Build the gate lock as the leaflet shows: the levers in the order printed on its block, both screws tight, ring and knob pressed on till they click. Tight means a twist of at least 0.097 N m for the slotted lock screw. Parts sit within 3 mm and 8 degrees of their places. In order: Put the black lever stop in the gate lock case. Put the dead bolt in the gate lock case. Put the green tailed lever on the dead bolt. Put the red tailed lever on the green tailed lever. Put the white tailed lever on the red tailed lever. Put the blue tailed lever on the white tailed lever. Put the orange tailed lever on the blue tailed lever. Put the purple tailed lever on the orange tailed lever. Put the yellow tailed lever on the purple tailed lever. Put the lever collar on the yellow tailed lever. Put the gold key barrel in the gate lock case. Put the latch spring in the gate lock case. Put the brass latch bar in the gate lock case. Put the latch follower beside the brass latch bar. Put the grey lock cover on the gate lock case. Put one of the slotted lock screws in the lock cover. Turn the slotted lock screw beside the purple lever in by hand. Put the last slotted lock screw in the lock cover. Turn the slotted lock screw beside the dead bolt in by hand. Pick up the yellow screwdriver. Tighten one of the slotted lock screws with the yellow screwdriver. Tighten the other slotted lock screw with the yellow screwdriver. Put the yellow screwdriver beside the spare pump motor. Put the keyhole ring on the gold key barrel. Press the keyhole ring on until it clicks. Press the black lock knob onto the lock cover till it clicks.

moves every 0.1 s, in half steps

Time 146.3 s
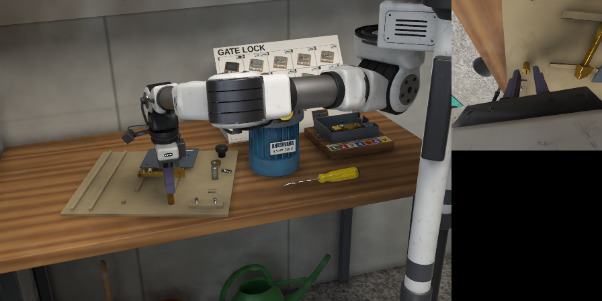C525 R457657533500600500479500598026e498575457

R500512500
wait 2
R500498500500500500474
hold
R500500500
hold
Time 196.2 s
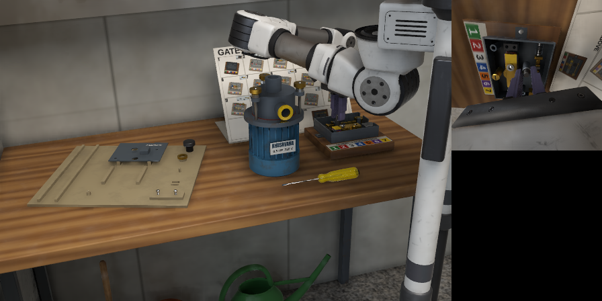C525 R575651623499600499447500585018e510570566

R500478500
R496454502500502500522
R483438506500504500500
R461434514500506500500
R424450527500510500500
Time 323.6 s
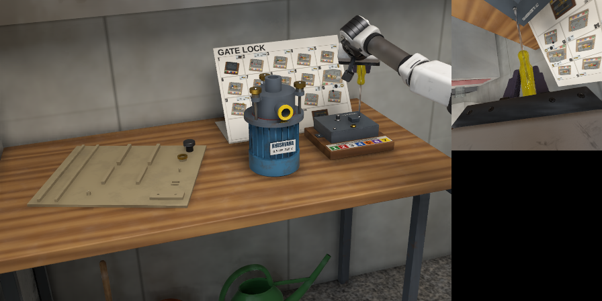C525 R592616627526564572406500534026e620596508

hold
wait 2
R500500498
R498500496
R498500496
R500500496
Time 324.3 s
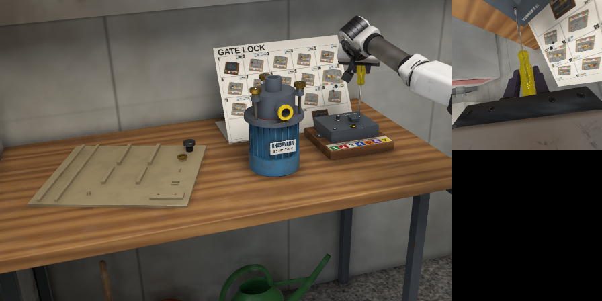C525 R592616627527564573406501534026e621596508

hold
R500502498
R500502500
R500504502
hold
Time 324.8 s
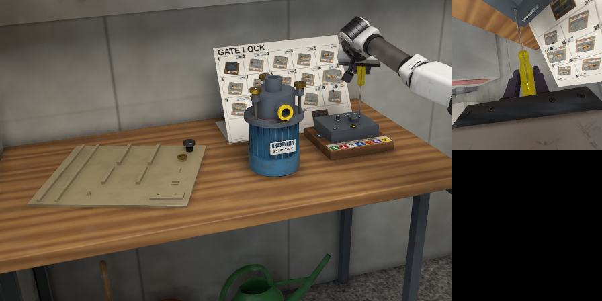C525 R592616627526564572406500534026e621597508

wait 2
R500504502
R500504502498502502500
R500506502500516502500
R500506500500532500500
R500506500500538500500
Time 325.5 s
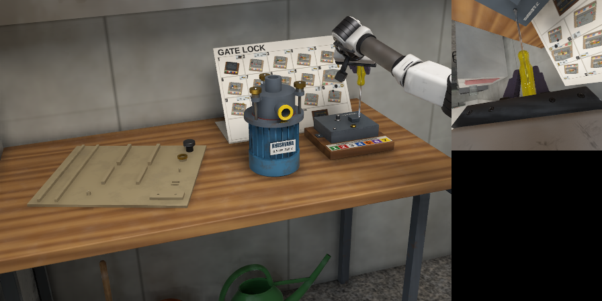C525 R592616627537564568412500548026e619597512

R502506500498540502500
R502506500498540502500
R502506502500540502500
R502506500500542500500
R502506500500540500500
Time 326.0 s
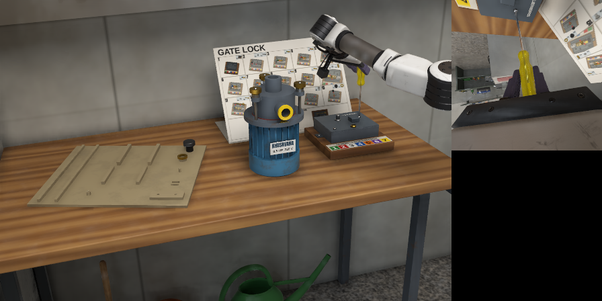C525 R593616626559564550435501576026e614596527

R502506502500530502500
R502506502500520502500
R500506500500516502500
R500500500500496500500
hold
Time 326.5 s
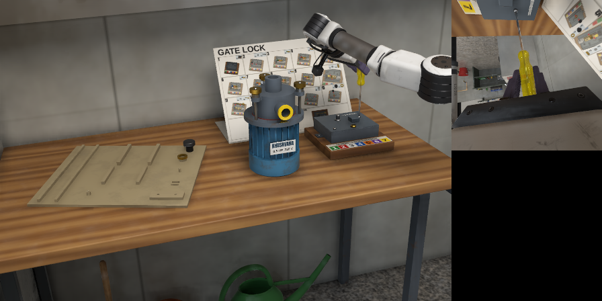C525 R593616626563564545442500581026e613595533

hold
hold
hold
R498502500
R500504500500502500500
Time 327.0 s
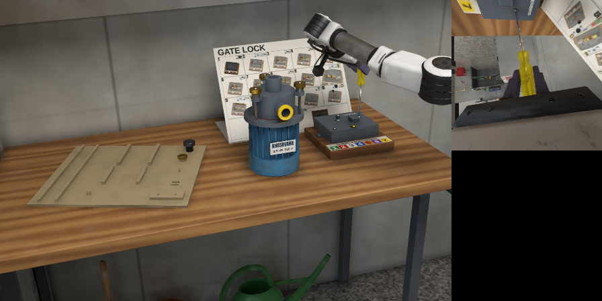C525 R593616626563564545442501581026e613595532

R500504500500516500500
R500504500500530500500
R500504500500536500500
R502504498500536502500
R502504500500524502500
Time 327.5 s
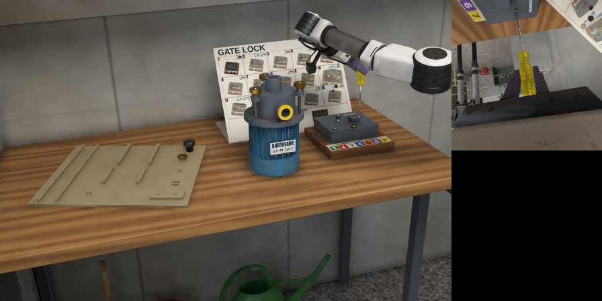C525 R593616626572564528463501593026e611592544

R502504500
hold
hold
R500498500500498500500
R500488500500492500500
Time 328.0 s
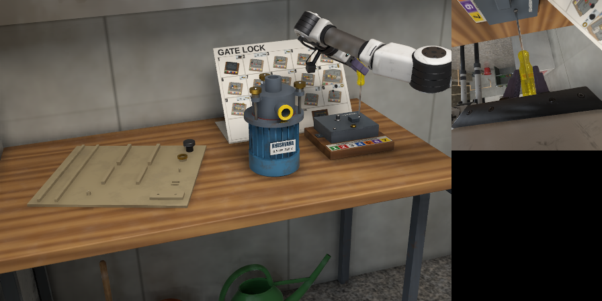C525 R593616626572564528463501593026e611592545

R500468500
R499450494498498504500
R495460474492502521500
R486486445483504542500e509420439
R472516411473504565500
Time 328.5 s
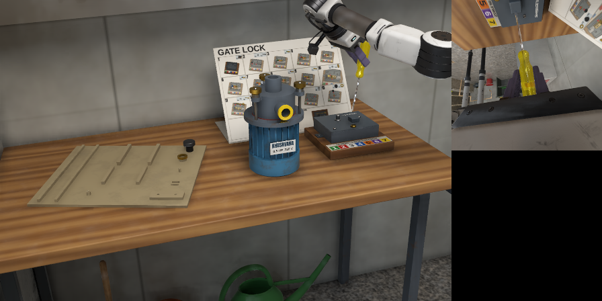C525 R591609618555580522463501593026e612582538

R463536383469506582500
R461544371468508588500
R459542368469508586500
R457540368471508582500e558462387
R453538370474508577500e559480399
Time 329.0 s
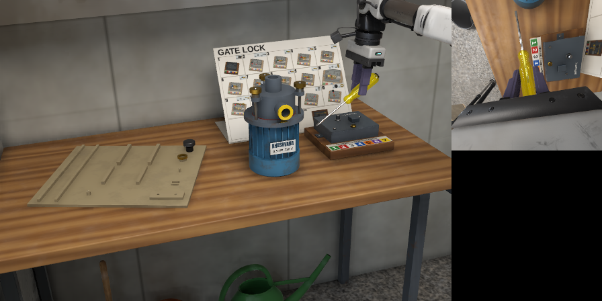C525 R580620583481598494469500595026e623566506

R440536380478510571500e558492409
R429534389481510563500
R423540404487508548500
R425552424492506533500
R451578455496504517500e506532483
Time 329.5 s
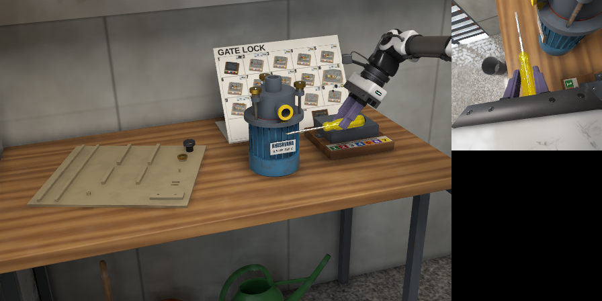C525 R561632558440578485476500597026e636567488

R480600484
R498608500
R500604502
R500586500
R500566500
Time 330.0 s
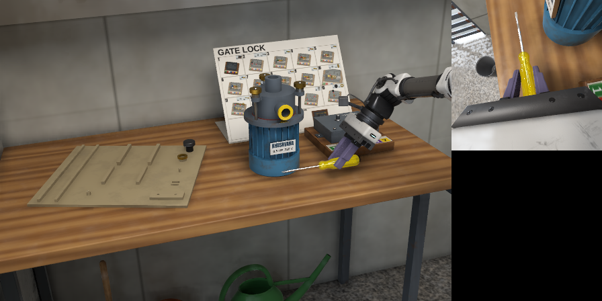C525 R561658557439578485477500597026e633580489

R500548502
R500538502
R500522500
hold
hold
hold
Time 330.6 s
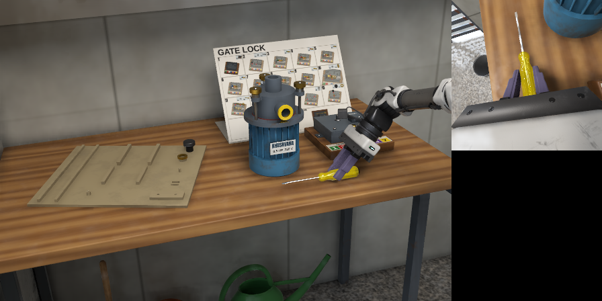C525 R561665557439578485477500597026e631585490

R500500500
R500504500
R500508500
R500508500
R500500500
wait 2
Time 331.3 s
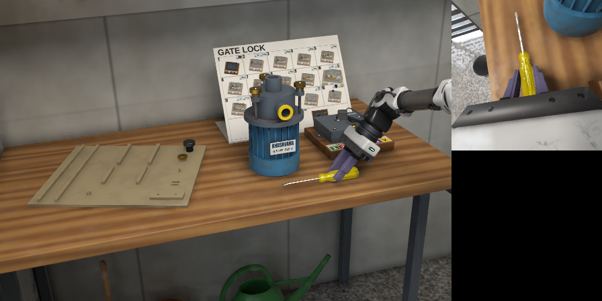C525 R561666557439578485477500597026e631586490

hold
hold
hold
R500500500500500500512
hold
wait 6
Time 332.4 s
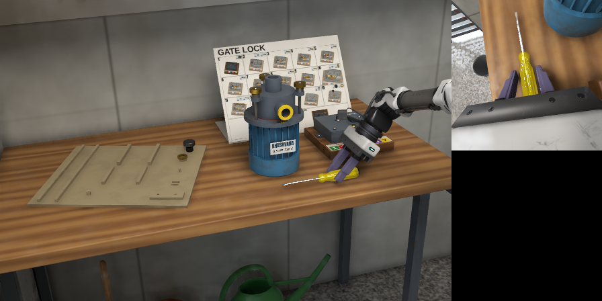C525 R561666557439578485477500597038e631586490

R500480500
R500458500
R502446500
R502442498
R499436492501498494500
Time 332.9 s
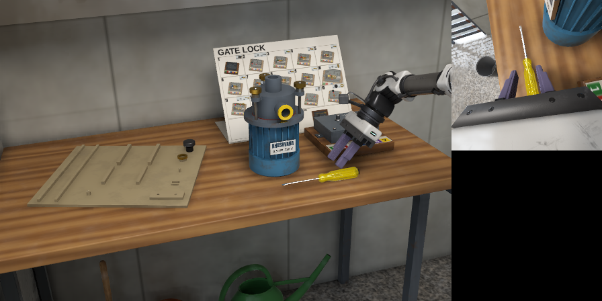C525 R561654557440578485476500597038e633579489

R498432484504496485500e517458488
R500440464512490462500e522462483
R502452443518486442500e520476484
R502458441521484437500e509490493
R502462447520486441500e496504502
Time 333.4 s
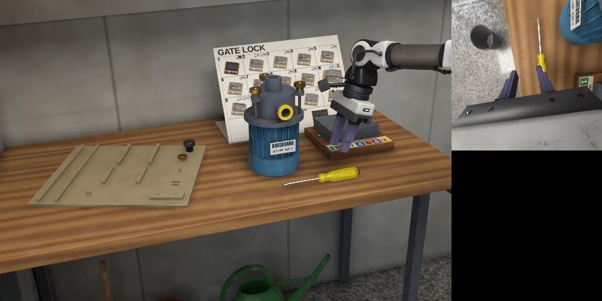C525 R561639545478597493466499594038e637570486

R504470459517490452500e489508509
R503478472512492464500
R500488484
R500496496501498494500
hold
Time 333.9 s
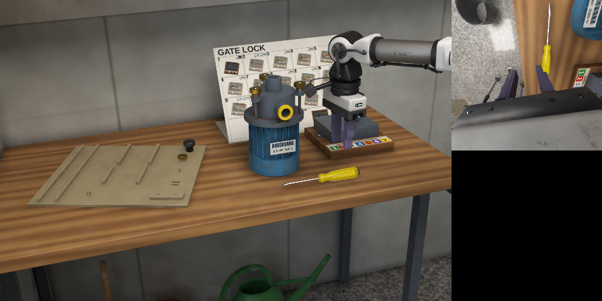C525 R562635540500600500461500592038e635572488

R500502500
hold
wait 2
B501501500
B502504500
R500500500 B504508500
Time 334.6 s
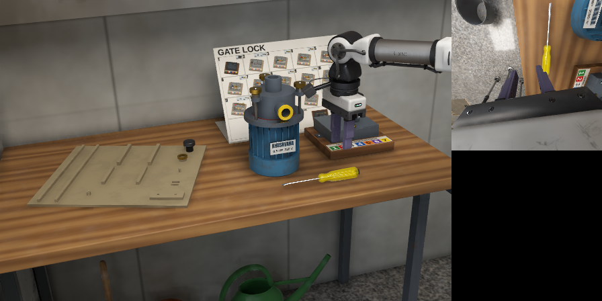C525 R561635540500600500461500592038e634572487

B506513501
B509517501
B511521501
B513525500
B515529501
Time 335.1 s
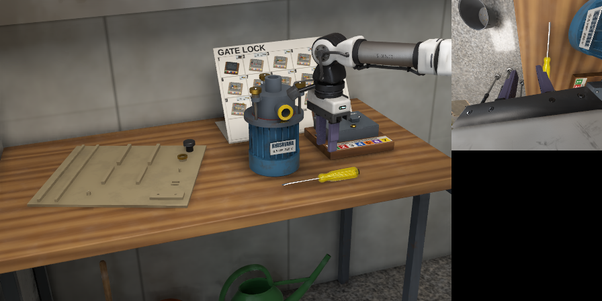C525 R550635537500600500461500592038e624572484

B516532501
B518535501
B519537501
B520539501
B521541502
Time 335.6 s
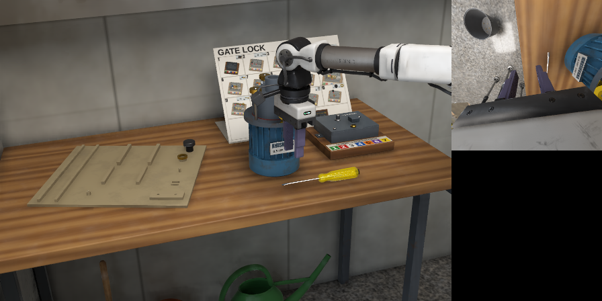C525 R530635530500600500461500592038e603572479

B522543502
B523544502
B523544501
B523544501
B522544501
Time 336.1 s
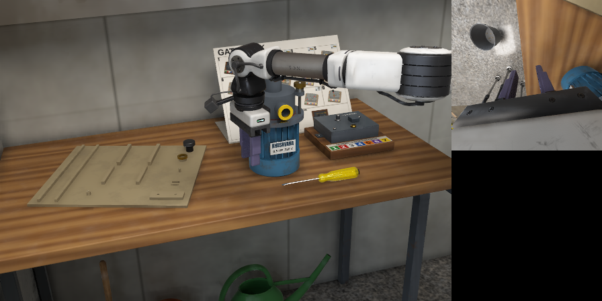C525 R504635523500600500460500592038e578572471

B522543502
B522542502
B521541501
B520539501
B518536501
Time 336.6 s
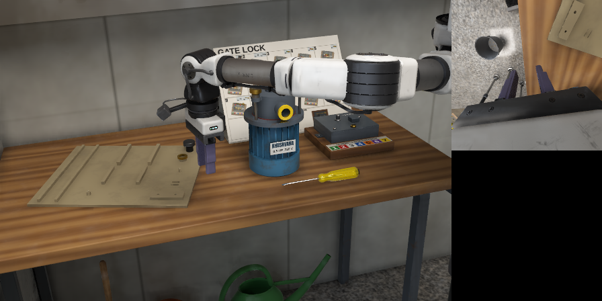C525 R479635515500600500460500592038e553572464

B517532501
B515529501
B513526501
B511523501
B510519501
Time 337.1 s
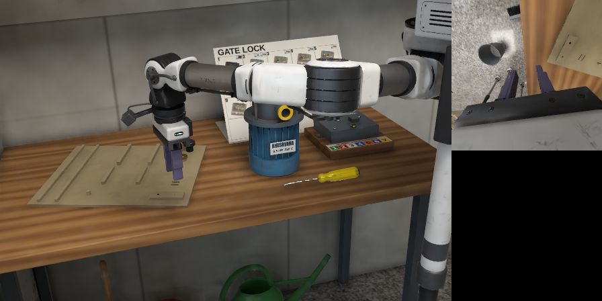C525 R462635510500600500459500591038e537572459

B508515500
B506510500
B503506500
hold
hold
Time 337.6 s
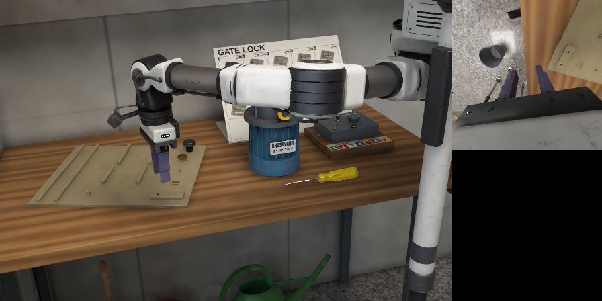C525 R457635508500600500459500591038e531572458

hold
hold
hold
R501502528
R503504562
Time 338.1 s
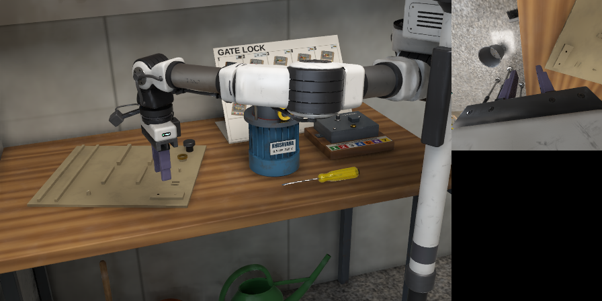C525 R457636512500600500459500591038e531572459

R503508600
R504510624
R505512638
R506512640
R505510638
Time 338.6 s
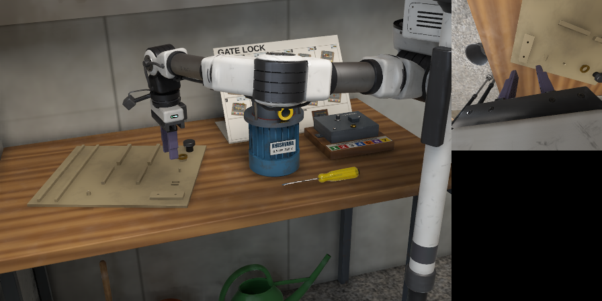C525 R458638546500600500459500591038e518573476

R505510638
R506510640
R506512640
R505512636
R504514626
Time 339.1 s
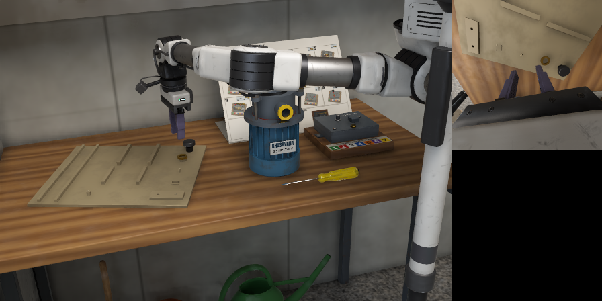C525 R460642583500600499459501591038e508575505

R504536592
R502560552
R500566520502500500500
R499554506
R498530500
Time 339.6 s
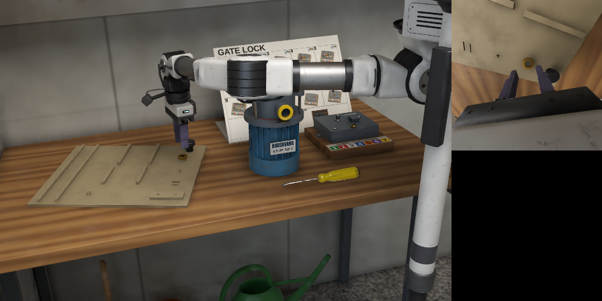C525 R460655594500600500459500591038e507583518

R500510498
R500500498
hold
R500500500
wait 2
R498516502
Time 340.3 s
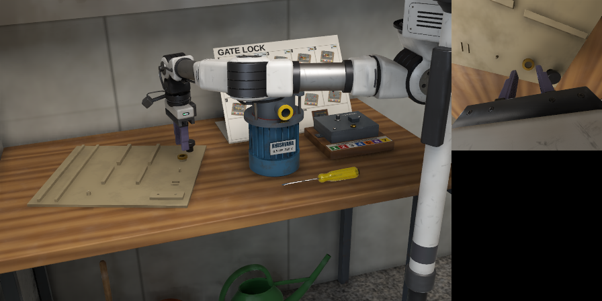C525 R460656594500600500459500591038e507584518

R496532504
R496534504
R498528504
R498522502
R498518500500498500500
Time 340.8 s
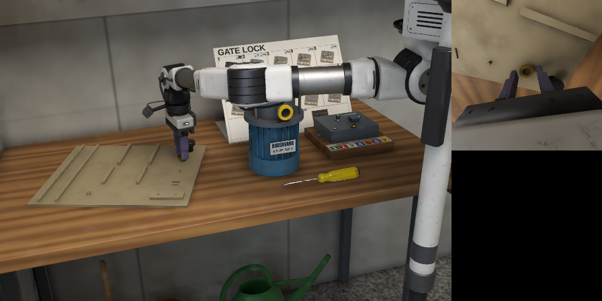C525 R459664595500600500459500591038e506588520

R500510500
hold
hold
R500500498500500500462
hold
hold
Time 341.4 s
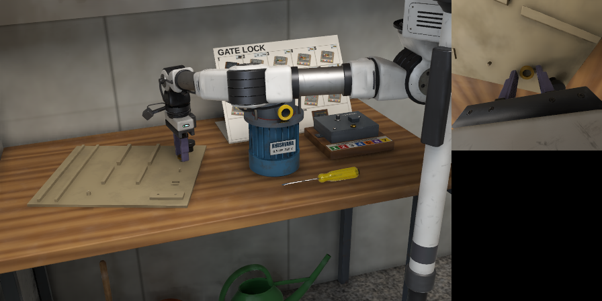C525 R459664594500600500459500591038e507589520

hold
hold
hold
hold
hold
R500482500
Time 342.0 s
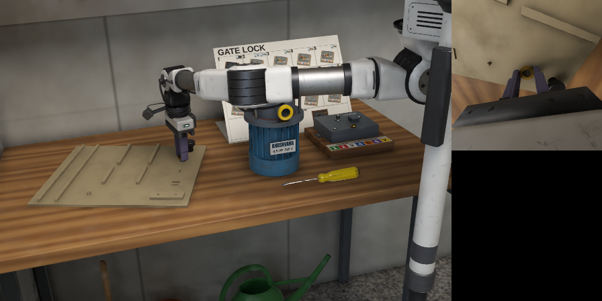C525 R459664594500600500459500591028e507589520

R500460500
R500430500
R504408504
R520394516
R540392530
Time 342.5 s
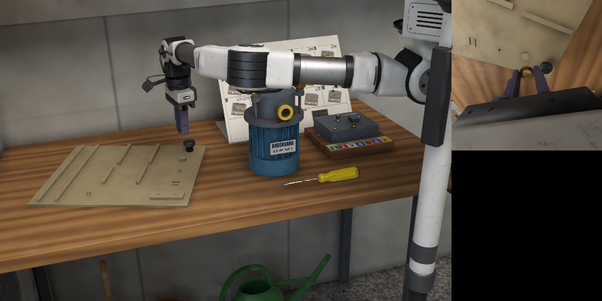C525 R462642597500600500458500591028e507578518

R564404547500498500500
R583420561
R596432566
R602438563500498498500
R609446558500496498500
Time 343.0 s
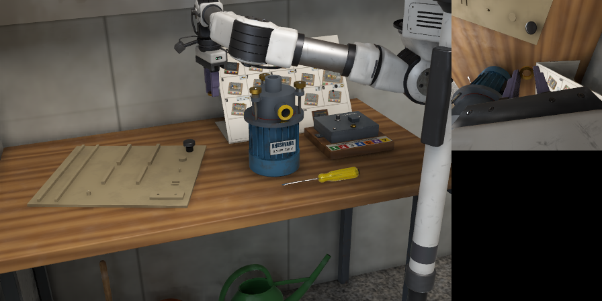C525 R486622612500600500457500590028e509566525

R616454551
R623466543500498500500
R628476532500498500500
R631490520500496498500
R634500511
